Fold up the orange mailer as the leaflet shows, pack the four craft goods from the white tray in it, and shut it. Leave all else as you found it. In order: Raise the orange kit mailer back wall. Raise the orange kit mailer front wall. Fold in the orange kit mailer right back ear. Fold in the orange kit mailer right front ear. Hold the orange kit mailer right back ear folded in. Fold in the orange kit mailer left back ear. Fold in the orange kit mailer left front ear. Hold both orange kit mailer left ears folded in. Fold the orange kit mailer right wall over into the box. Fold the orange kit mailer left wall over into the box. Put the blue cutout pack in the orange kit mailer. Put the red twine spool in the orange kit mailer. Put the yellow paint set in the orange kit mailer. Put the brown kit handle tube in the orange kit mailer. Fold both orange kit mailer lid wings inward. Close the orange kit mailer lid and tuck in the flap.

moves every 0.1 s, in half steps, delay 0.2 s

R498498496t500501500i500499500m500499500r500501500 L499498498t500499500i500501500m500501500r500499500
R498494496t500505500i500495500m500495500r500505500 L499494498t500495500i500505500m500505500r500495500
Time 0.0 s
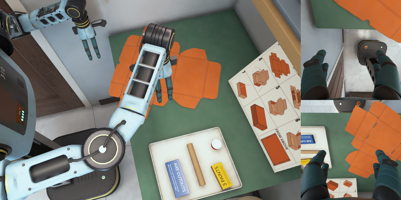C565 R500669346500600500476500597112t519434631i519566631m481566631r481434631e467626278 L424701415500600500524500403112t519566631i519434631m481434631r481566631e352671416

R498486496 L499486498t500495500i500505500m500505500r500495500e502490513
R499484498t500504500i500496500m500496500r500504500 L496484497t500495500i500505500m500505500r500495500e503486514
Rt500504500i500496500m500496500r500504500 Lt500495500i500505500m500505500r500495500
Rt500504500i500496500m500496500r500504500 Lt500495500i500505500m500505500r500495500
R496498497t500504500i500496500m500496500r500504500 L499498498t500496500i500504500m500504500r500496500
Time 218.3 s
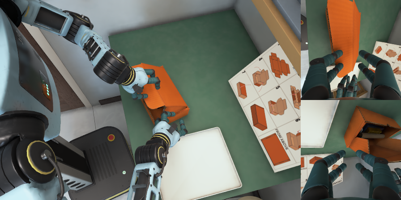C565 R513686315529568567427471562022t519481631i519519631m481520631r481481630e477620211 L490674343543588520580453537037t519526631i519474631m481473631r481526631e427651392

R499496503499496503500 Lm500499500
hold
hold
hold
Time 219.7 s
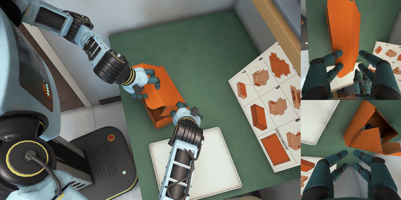C565 R525688327507580560415473546009t519487631i519512631m481512631r481487630e491623227 L490674343543588520580453537037t519526631i519474631m481473631r481526631e427651392

R519520622478468505500t500504500i500495500m500495500
R506526631479472504500t500504500i500495500m500495500r500504500
R498530633481476503500t500504501m500496500r500504501e511506678
R493544615485482501500t500504501e492504663
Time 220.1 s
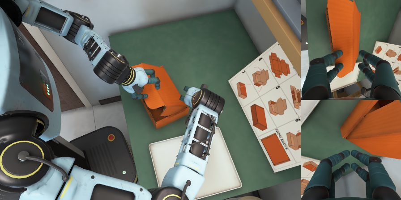C565 R530691346492587548409474531000t519492631i519507631m481507631r481491630e499627253 L490674343543588520580453537037t519526631i519474631m481473631r481526631e427651392

R491558589489486501500t500504500r500505500
R490572552t500504498i500493498m500494498r500505498 Lm500499500
R489576523t500504498r500505498
R485568501i500493497
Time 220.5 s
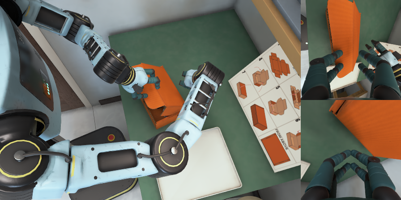C565 R529698362485590541407473524000t519494632i519507632m481506632r481493632e499627274 L490674343543588520580453537037t519526631i519474631m481473631r481526631e427651392

R482554491t500504498
R486532489
Rr500505497
Rm500494497r500506497
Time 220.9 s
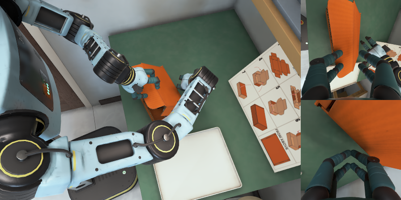C565 R527709363485590541406474523000t519494631i519506632m481505632r481493632e494631282 L490674343543588520580453537037t519526631i519474631m481473631r481526631e427651392

hold
R497500499499500498500
Rr500505498
Rt500503498i500494497
hold
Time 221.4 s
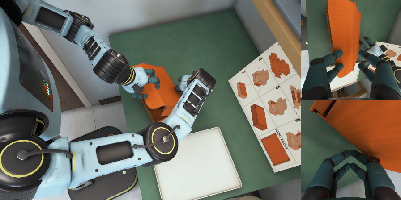C565 R527710362486590541406475523000t519494631i519506632m481505631r481493631e494632281 L490674343543588520580453537037t519526631i519474631m481473631r481526631e427651392

Rm500495497 L495510498500498500500
Ri500495497 L491530496
L490544494500498500500m500499500
Rm500495498 L491550496500498500500
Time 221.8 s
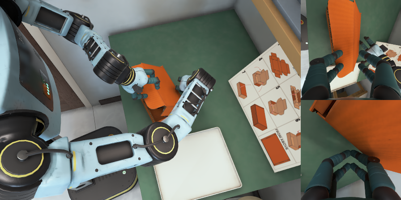C565 R526710363486590540406475523000t519493631i519506631m481505631r481493631e494632281 L490674343543588520580453537036t519526631i519474631m481474631r481526631e426651392

Rt500503499r500504498 L496546497
Ri500496498 L501544502m500499501
L506538504
Rt500502499 L510536506m500500501
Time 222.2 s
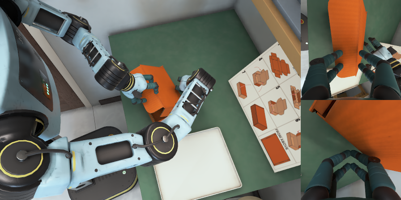C565 R526710363486590540406475524000t519493631i519506631m481506631r481493631e494632281 L489682343542588520580453538037t519526631i519473631m481473631r481526631e424653392

L513532507
Rm500496498 L515528508m500502500
L518524509m500503500
Ri500497498 L519520511
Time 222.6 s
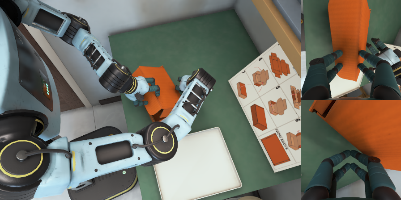C565 R526710363486590540406475524000t519493631i519506631m481505631r481493631e494632281 L490688343542589520580454538037t519527631i519473631m481471632r481527631e423653393

L515516508i500501500
L510510506m500504499
hold
Lm500504499
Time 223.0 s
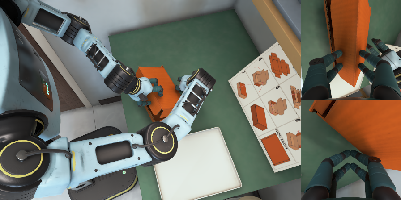C565 R526710363486590540406475524000t519493631i519506630m481506631r481493631e494632281 L493691345542589520580454538038t519527631i519473631m481472632r481527631e423653393

Rr500503498 Li500501500
Rt500502499 Li500502500m500504499
Lt500500499
Lm500505499
L501502502500500500500
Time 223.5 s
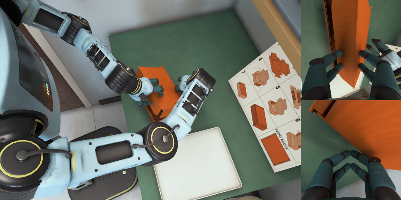C565 R526710363486590540406475524000t519493631i519506630m481505631r481492631e494632281 L493691345542589520580454538037t519527631i519473631m481472631r481527631e423653393

Rt500502499i500498499 L501508502496500509500t500499500
L501516502492500515500t500497500i500505499m500506499r500495499
L498524501495500507500t500495499i500508498m500509498r500490498
Rt500501499 L493528499504500494500m500508498r500491498
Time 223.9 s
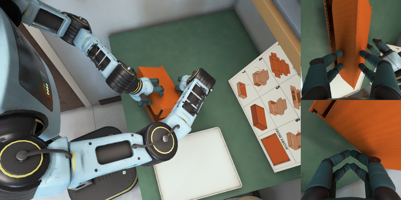C565 R526710363486590540406475524000t519493631i519506630m481505631r481492630e494632281 L493692345540590519581456539037t519527631i519474631m481473631r481527631e423653393

L490532498509500482500i500509498m500508498
L489534496512500479500r500495499
Rt500502499 L489534496512500476500i500507499r500496500
L491532496511500477500t500500501i500505499m500505499r500498500
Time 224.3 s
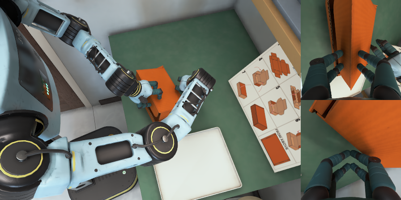C565 R526710363486590540406475524000t519492630i519505630m481505631r481492630e494632281 L492697344544587521579451538032t519523630i519475630m481475630r481523630e421654393

L495524498507500483500t500502501i500503500m500503500r500500501
Li500502500m500502500
Rm500497498 Lt500502501i500501500m500501500r500501501
Lm500501500r500502501
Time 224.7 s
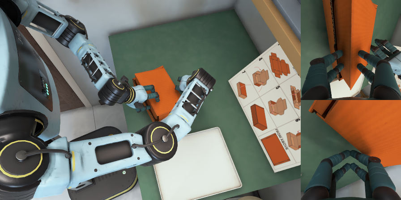C565 R526710363486590540406475524000t519492630i519505630m481505631r481492630e494632282 L490701343553581525573441535034t519525630i519474631m481474631r481524630e418655393

Lt500501500i500501500
Lt500501500i500501500m500501500
L501500502m500500501
hold
L497500499i500501500
L491502496501500502500i500499500r500501500
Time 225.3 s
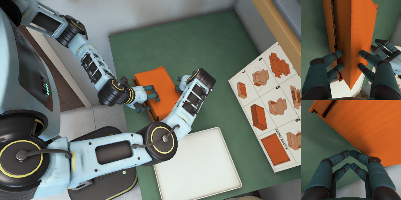C565 R526710363486590540406475524000t519492630i519505630m481506630r481492630e494632282 L490701343553581525573441535037t519527631i519474631m481473631r481526631e418655393

L486502494496500511500
L488502495489500523500m500500499
R501480497 L491502496484500535500t500499500
R507444496 L491506496480500541500
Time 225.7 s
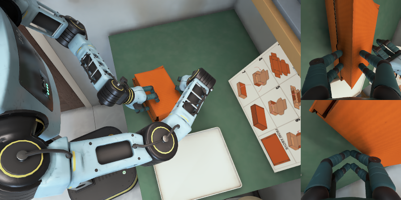C565 R526710362486590540406475523000t519492630i519506630m481506630r481492630e494632281 L489701343550583524575444536038t519528631i519473631m481473632r481528631e418656392

R512414483 L493510495479500542500
R513402460501502497500e538462429 L494514496480500539500t500498500r500497499
R513412428501504497500e536462403 L495518498482500536500t500497500
R510430401498506496500 L495520498484500530500
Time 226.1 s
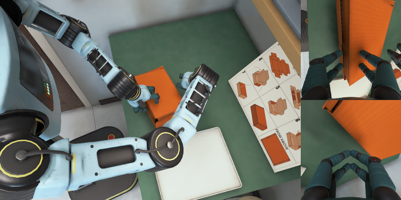C565 R528701361487590540406475524000t519492630i519506630m481506630r481493630e496630277 L488703342530594515585467541039t519528631i519473631m481473631r481528631e420655391

R510444381498506496500 L496520497488500521500r500498500
R508452373497506495500 L496520497493500513500
R506456369497506495500 L497516499r500500501
R506456369497506495500
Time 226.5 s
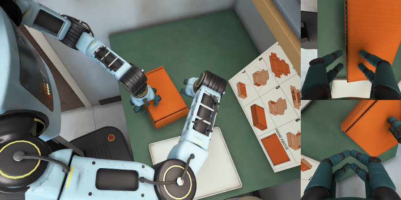C565 R531689342492591540406479528000t519492630i519506630m481506630r481493630e501623253 L487707342513599507589485543038t519527631i519473631m481473631r481526631e423654389

R504464393498504496500 Lt500498499r500501500
R503478434
R501490470
hold
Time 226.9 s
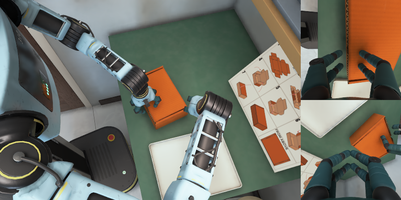C565 R531683325496592540407482531000t519492630i519506630m481506630r481493630e498619238 L487707342513599506589486543037t519526631i519473631m481473631r481526631e423654389

hold
Ri500497499 Lr500501501
Lt500500501
hold
Lt500501501
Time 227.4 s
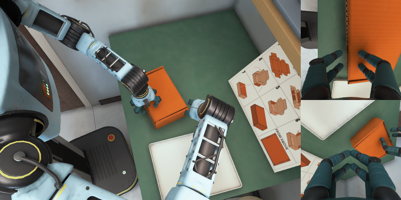C565 R532682323495592540407482531000t519492630i519506630m481506630r481493630e497618235 L487707342513599506589486543036t519525631i519473631m481473631r481526631e423654389

L498504501
R499500503
hold
R499500503 Lt500501500
Rt500503500
Lt500502500
hold
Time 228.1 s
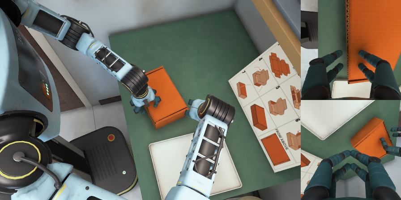C565 R532682323495592540407482531000t519493630i519506630m481506630r481493630e498618235 L487707341513599506589486543036t519526631i519473631m481473631r481526631e423654389

Rt500502499
R493498499499502498500r500503499 L498498501t500508500i500494500m500494500r500508500
R470498486498504496500t500493501i500506501m500506501r500494501 L497472504t500515500i500489500m500489500r500515500
R444500472496506493500t500477502i500523502m500523502r500478502 L493442508499496498500r500517500e499498507
R422498461497506490500t500470501i500533501m500533501r500469501 L481424521496486496500t500505500r500508500
R410498456496506488500t500475499m500528500r500474500 L465426533493476490500t500499500r500501500
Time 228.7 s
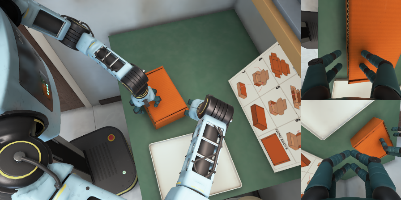C565 R530682322497592539407483532004t519489631i519509631m481509631r481490631e496618232 L487705342513599506589486543054t519537631i519466631m481467631r481536631e423654390

R408498455496506488500t500487498i500516498 L455438548492468488500r500497500
R409500456495508489500t500496499i500506499m500506499r500494499 L451448554491464487500
R411500457495508489500 L450456556491462487500
R415500460495508489500 L448458557490462485500
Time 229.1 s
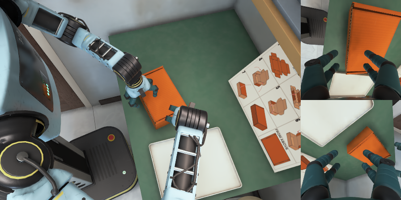C565 R518682315504593538407490536060t519461631i519538632m481538632r481463632e492616224 L483695346517599504583484553060t519539631i519462631m481463631r481540631e418655394

R438498471t500501500 L448458557490462485500
R465498484i500499500r500501500 L449460555491464487500
Rm500499500 L463472539494474492500
Rt500501500
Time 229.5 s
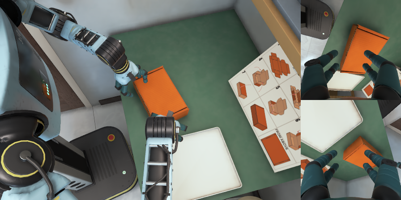C565 R504682308512593535409497540062t519461631i519539631m481539631r481461631e486613216 L474686356525597502566481572060t519538631i519462631m481463631r481538631e403655404

L493494508
hold
L498498501
hold
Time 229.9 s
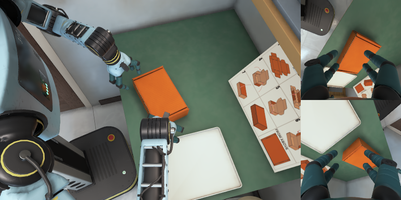C565 R503682308512593534409497540061t519462631i519539631m481539631r481461631e486613216 L471684360527596502559481578060t519538631i519462631m481463631r481538631e400655405

hold
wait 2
L496500502
hold
hold
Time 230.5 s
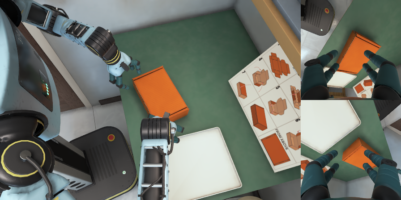C565 R503682308512593534409497540060t519462631i519539631m481539631r481461631e486613216 L471683360527596502559481578060t519538631i519462631m481463631r481538631e400655405

L498500501
hold
hold
hold
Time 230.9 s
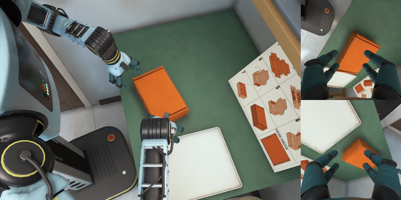C565 R503682308512593534409497540060t519462631i519539631m481539631r481461631e486613216 L471684360527596502559481578060t519538631i519462631m481463631r481538631e400654406

hold
hold
hold
hold
